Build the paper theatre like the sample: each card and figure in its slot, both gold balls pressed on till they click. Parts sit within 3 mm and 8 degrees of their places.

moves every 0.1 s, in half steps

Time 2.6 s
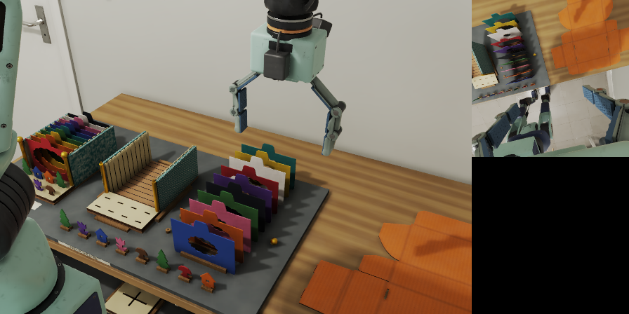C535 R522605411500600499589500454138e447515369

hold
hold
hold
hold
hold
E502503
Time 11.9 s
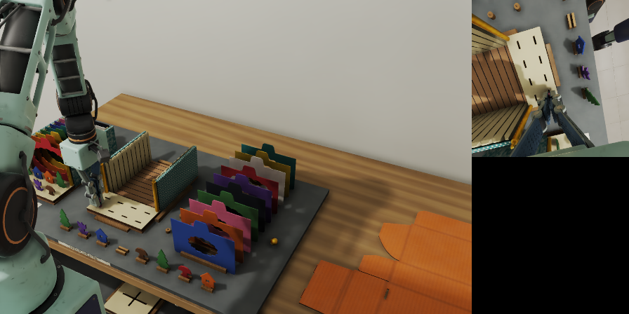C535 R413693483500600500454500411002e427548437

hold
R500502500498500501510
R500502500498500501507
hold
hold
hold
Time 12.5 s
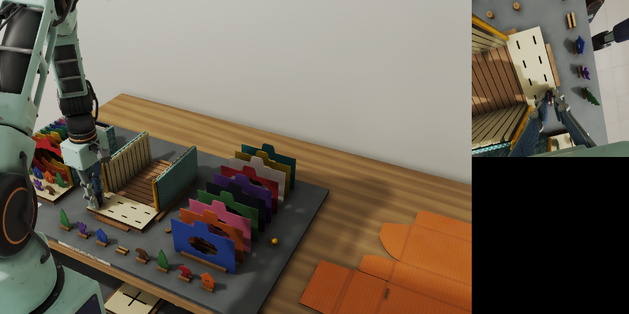C535 R413693483500600499454499411013e427549437

hold
hold
R500482500500500500507e507488492
R502462499e509476481
R509446491e512462468
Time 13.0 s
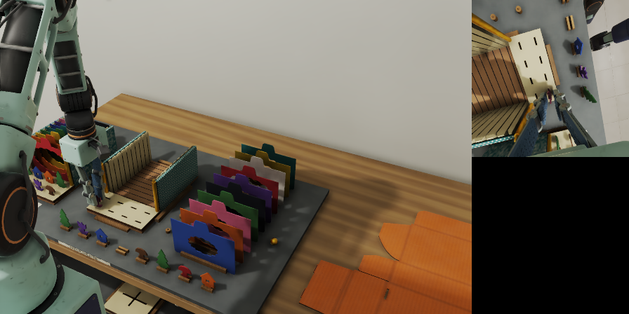C535 R413691483500600499454499411017e428546435

R517442484e516456462
R533450470e521456460
R545464458e527462457
R559480447500500500500e532468459
R571492437e536472462
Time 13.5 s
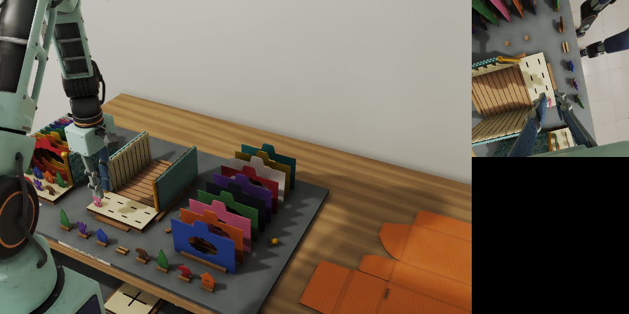C535 R423678474500600500454500411020e434535424

R578500430e538476463
R576502431499500498500e538480463
R576500431
R576500431
R579502427
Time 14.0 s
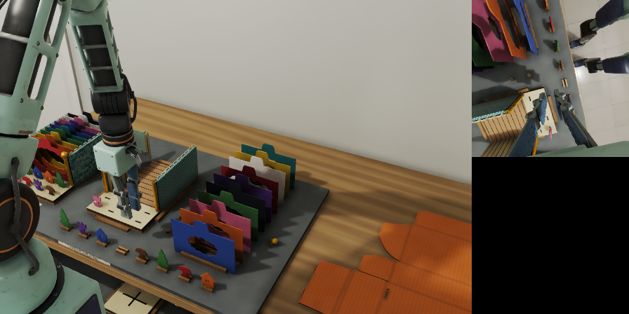C535 R444678455500600500454500411020e445529414

R580502429
R576502431
R574502431
R574504431
R573510432
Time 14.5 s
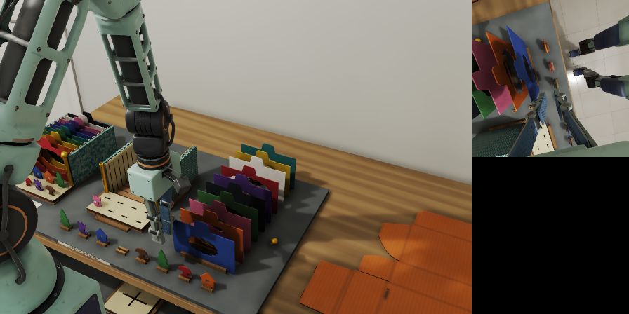C535 R465678435500600500454500411020e456527402

R559522447499500498500e542512481
R543534463
R523538479
R509532491
R502518499
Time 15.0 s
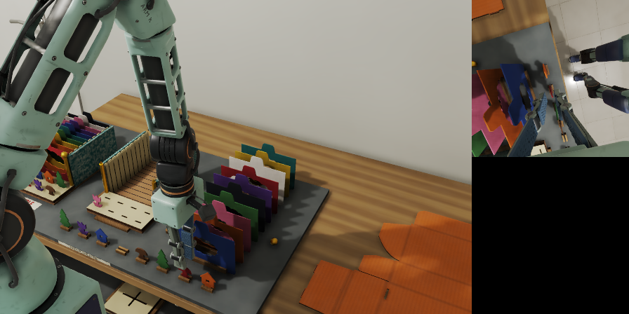C535 R475686426500600500454500411020e465532402

hold
hold
hold
hold
hold
hold
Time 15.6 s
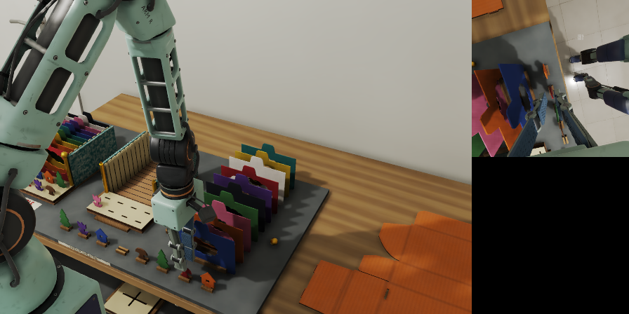C535 R475687426501600500454500411020e464532404

R497516499
R497532499
R499536498
R499528498500500500480
R500514500
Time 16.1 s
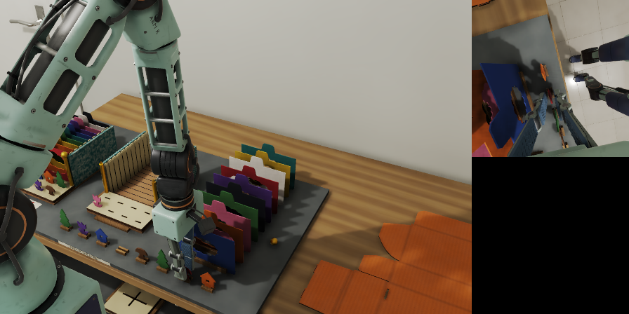C535 R474694426500600500454500411015e466537410

R500506500
hold
hold
hold
R500482500
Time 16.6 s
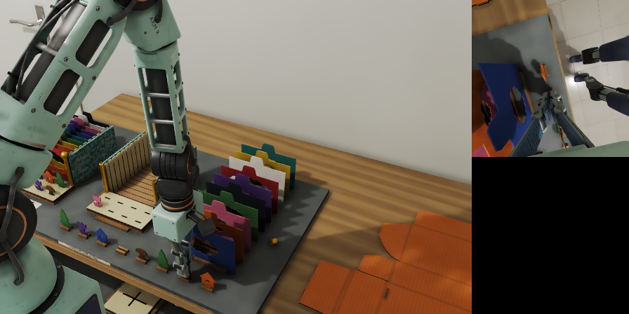C535 R474694426500600500454500411002e466538410

R500460500
R500432500
R496420502
R489428509
R480444520
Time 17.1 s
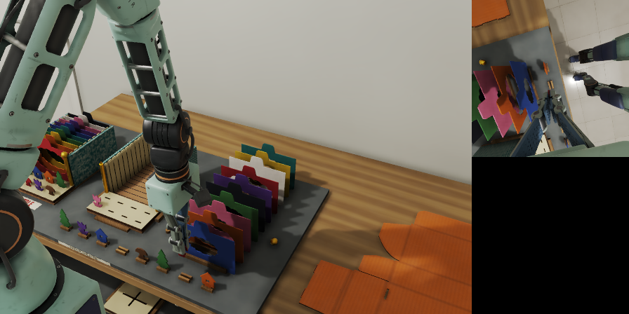C535 R473676427501600500454501411002e460526396

R465462535
R452474548e476492504
R437486564
R428494574
R423504578501500502500
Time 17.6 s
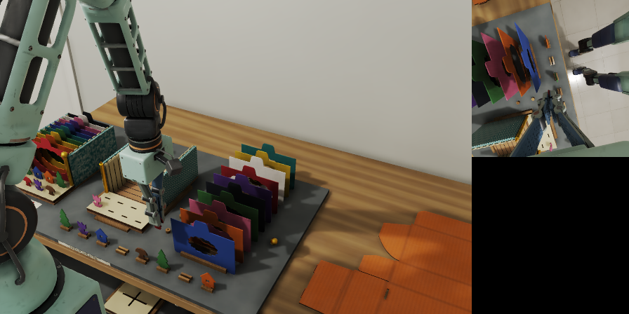C535 R457671443501600499454500411002e451524400

R424510576
R424512576501500502500
R423512577
R423514577e474528554
R426516575
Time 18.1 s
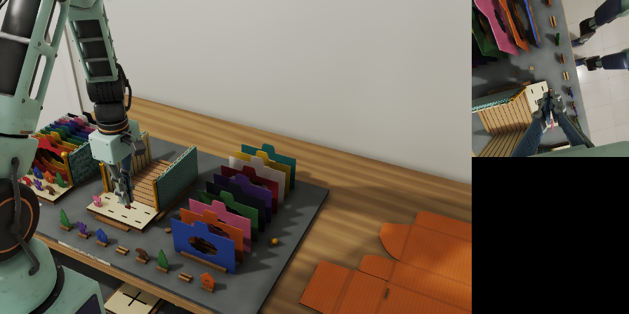C535 R437675464501600499454499411002e443530415

R428520574
R432528568
R449540552
R467548534
R485546516
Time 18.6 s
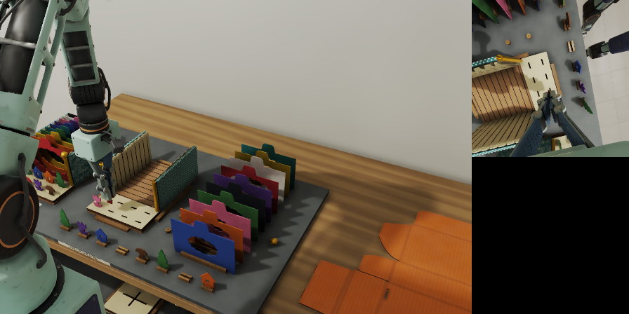C535 R423685478500600499454499411002e435541429

R495540504
R500522500
R500506500
hold
hold
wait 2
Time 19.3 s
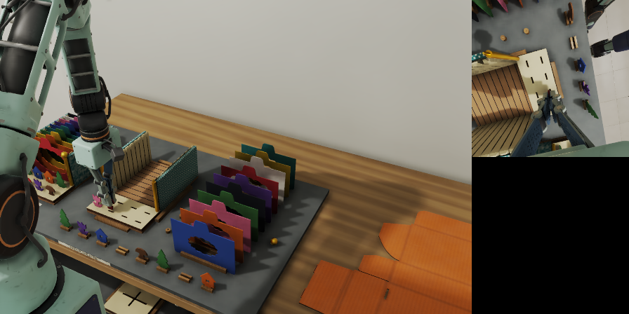C535 R423689478500600500454500411002e434544433

hold
R500504500
R500508500
R500510500
R500512500
R500516500
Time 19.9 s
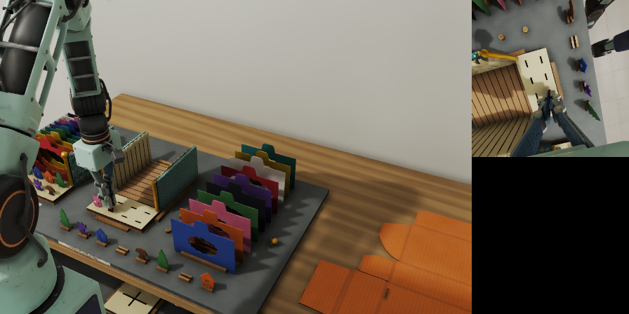C535 R423691478500600500454500411002e434545434

R500516500
R500510500
hold
hold
R500502500500500500510
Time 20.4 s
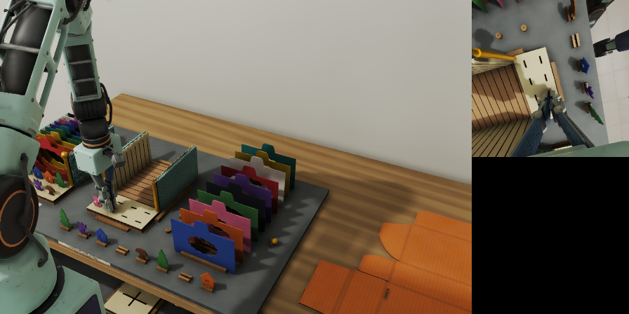C535 R423693478500600500454500411002e434547435

R500502500500500500507
hold
hold
hold
hold
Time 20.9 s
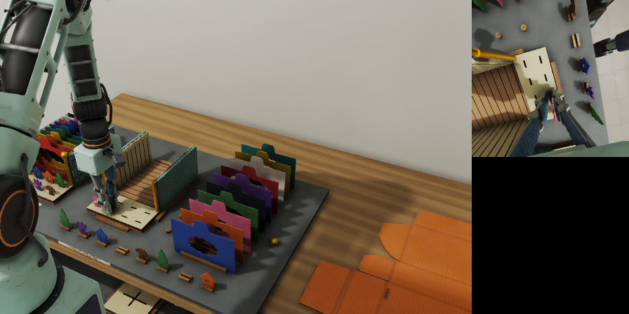C535 R423693478500600500454500411013e434547435

hold
R500482500e511490491
R500464500e513478481
R500448500e509468472
R496442495498500501507e504462465
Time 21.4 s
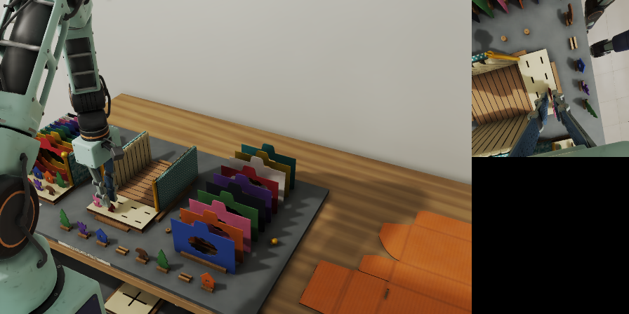C535 R423687478500600500454500411013e435543431

R490452483
R479468468
R465488448500500500500
R458504436
R460516435
